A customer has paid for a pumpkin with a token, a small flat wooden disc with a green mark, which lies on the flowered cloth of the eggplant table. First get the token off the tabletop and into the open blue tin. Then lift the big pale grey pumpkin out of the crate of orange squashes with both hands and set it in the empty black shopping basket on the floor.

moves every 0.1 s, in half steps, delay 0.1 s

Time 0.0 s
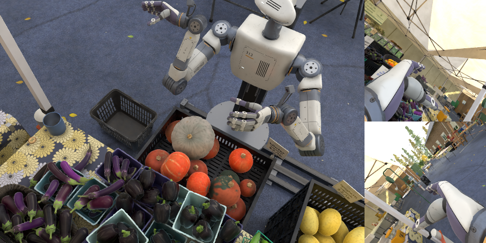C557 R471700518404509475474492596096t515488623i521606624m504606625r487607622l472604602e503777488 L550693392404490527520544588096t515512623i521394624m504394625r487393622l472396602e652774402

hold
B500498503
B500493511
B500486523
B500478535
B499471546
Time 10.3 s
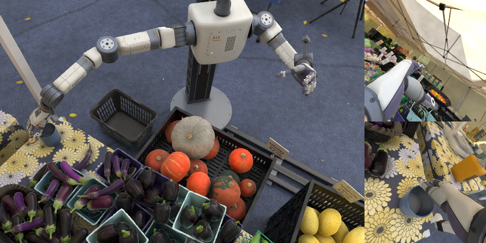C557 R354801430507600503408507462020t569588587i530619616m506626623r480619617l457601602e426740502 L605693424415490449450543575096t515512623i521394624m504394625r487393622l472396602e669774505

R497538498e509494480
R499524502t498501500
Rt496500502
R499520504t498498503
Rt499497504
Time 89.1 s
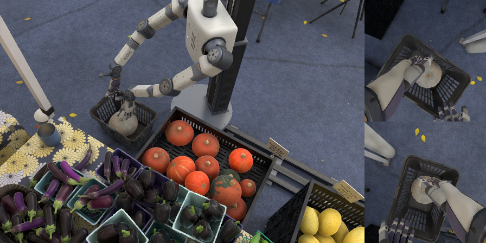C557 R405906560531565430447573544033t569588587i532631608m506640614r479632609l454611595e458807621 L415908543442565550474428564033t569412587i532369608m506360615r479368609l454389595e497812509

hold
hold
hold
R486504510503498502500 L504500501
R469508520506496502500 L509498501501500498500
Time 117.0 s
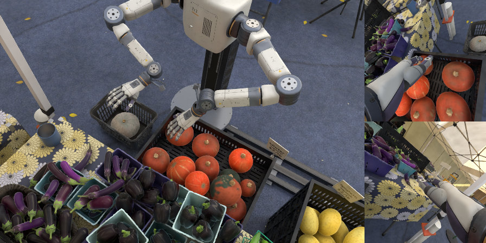C557 R451789453463587467434450443033t568587587i532631609m506640614r479632609l454611595e431733537 L526793432516599506593483532033t568412586i532369609m506359614r479368610l454389595e625719439

B500500579
B500500574
B500500569
B500500561
B500500554
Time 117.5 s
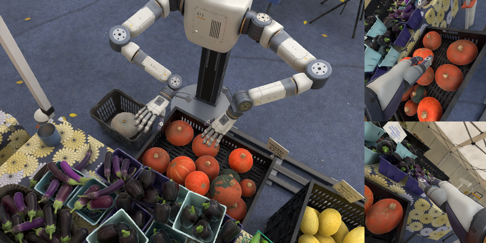C557 R481789431472587459450450429033t568587587i532631609m506640614r479632609l454611595e440733510 L559793429514599509583483554033t568412586i532369609m506359614r479368610l454389595e650719457

B500500545
B500500536
B500500526
B500500516
hold
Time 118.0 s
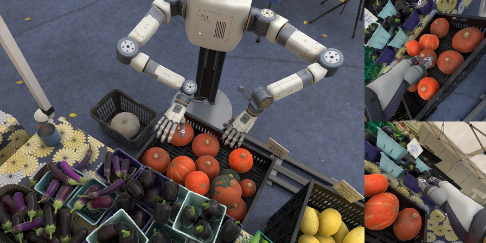C557 R503789421479587455462450422033t568587587i532631609m506640614r479632609l454611595e450733492 L581793431513599512573483566033t568412586i532369609m506359614r479368610l454389595e666719474

hold
hold
hold
hold
hold
Rt504495503i499500500
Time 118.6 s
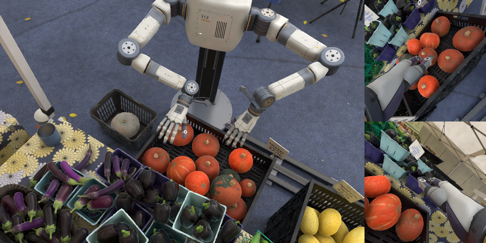C557 R503789421479587455462450422033t568587587i532631609m506640614r479632609l454611595e450733492 L581792431513599512573483566033t568412586i532369609m506359614r479368610l454389595e666719474

Rt511467517i496500500m500499500r501500500l501501500
Rt498429530i492499499m499497498r504500499l504504498
Rt465402525i491499498m499494495r506502496l509508494
Rt442408505i493499498m498494494r507499496l511510491
Rt450440491m499498495r505499496l508509492
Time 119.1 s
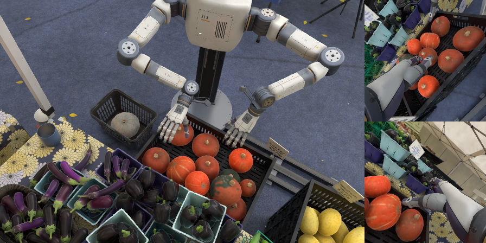C557 R503789421479587455462450422096t558508620i523630608m505635612r484632607l460617591e450733492 L581792431513599512573483566033t568412586i532369609m506359614r479368610l454389595e666719474

Rt472471487m499497498l508505495
Rl505502497
Rt495497496l503501498
Rt496499497
Rt498500498l501500501 Lt503505503i498501501m500503502
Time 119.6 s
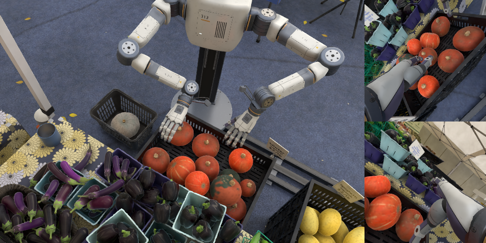C557 R503789421479587455462450422096t516464607i521629607m504631609r487631604l469624583e450733492 L581792431513599512573483566033t568412586i532369609m506359614r479368610l454389595e666719474

Rt499500499 Lt506528518i493508506m499532513r501514508l501503502
Rl500500501 Lt490561535i487517512m499574503r505555510l507525510
Rl500501499 Lt456586534i488522513m500586472r510586482l520561498
Lt443574520i490518509m501562449r509574453l524567470
Lt455543504m502526457r506537451l514546458
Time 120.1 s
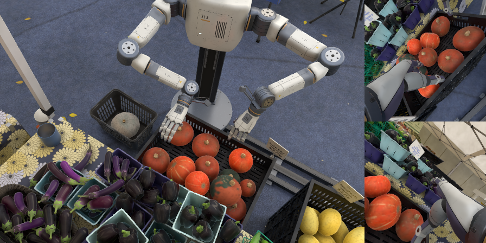C557 R503789421479587455462450422096t515464606i521629607m504631609r487631604l469625584e450733492 L581793431513599512573483566057t537493626i518390622m505451595r489453597l471448595e666719474

Lt479519496l507514469
Lt493507498m500501494r500501492l503500486
Lt497504499m500500498r500500495l501499494
hold
R500502500502498504500 L500502500500498500500t500483501i500517502
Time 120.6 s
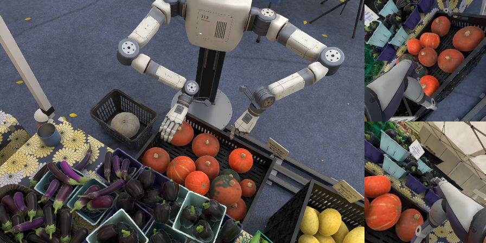C557 R503789421479587455462450422096t515464606i521629607m504631609r487631604l469625583e450733492 L581792431513599512573483566072t515512623i515394623m506456575r490460567l478461560e666719474

R497508501509494511500 L498506499500494500500t500488501i500518502
R494512501516490519500 L498510496500488500500t500487500i500516501
R494516501523486523500 L496512495502486501500t500489500i500510500
R496518502525484527500 L497512493502484501500t500494500i500505500
R494518501525482527500e510474490 L496512495503482499500t500493500i500504500
